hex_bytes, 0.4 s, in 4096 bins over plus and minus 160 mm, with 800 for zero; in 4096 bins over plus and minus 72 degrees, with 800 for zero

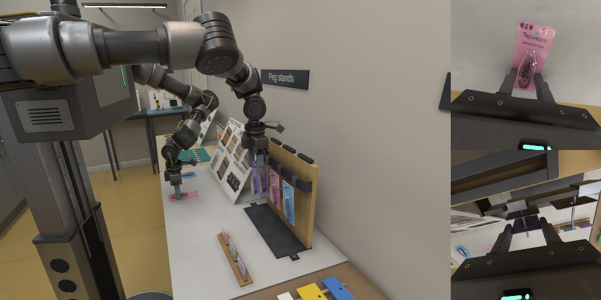R 87 345 753, 0 100 0, 29 0 -96, 56. L -235 529 906, 0 100 0, 22 0 -98, 38. Base. Camera 543, -2 34 94, 100 5 0

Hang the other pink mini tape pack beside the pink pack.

85B8038117F98377FF8887FF8028038007FF800B48800800800
